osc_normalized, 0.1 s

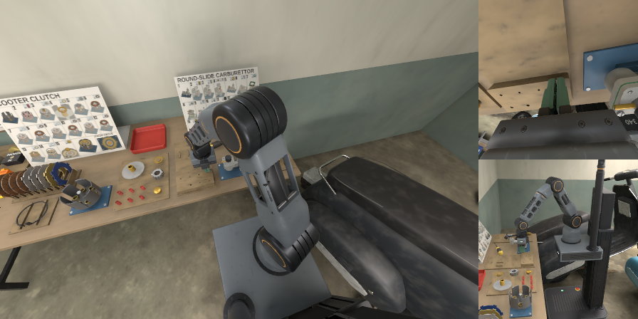R 439 167 45, 0 0 -100, -2 -100 0, 2. Base. Head -17 54. Camera 11 145 650, 57 -17 -80, -29 -96 0

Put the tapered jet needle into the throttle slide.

[0.000, -0.001, 0.036, 0.000, 0.000, 0.000, 1.00, 0.000, 0.000, 0.000, 0.000, 0.000]
